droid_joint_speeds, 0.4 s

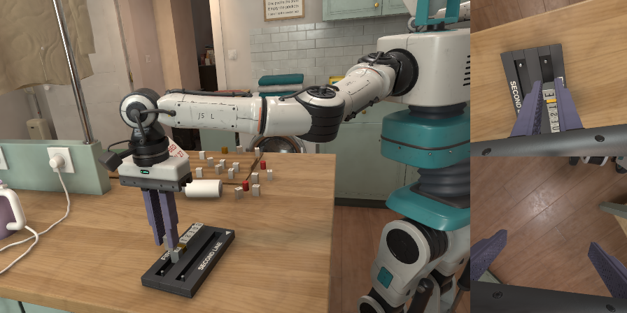R joints -18 122 24 116 -61 80 -145, 373 -343 174, 0 0 -100, 0 100 0, 128. L joints 102 117 -86 56 77 -99 -114, 45 798 77, 0 -1 -100, 77 64 -1, 19. Torso joints 396. Base. Camera -518 904 433, 85 -41 -34, -46 -89 -8

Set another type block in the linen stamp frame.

[0.00, 0.00, 0.00, 0.00, 0.00, 0.00, 0.00, 0.00, 0.01, 0.01, -0.02, -0.05, 0.00, 0.03, -0.03, 1.00, 0.000, 0.000, 0.000, 0.000]
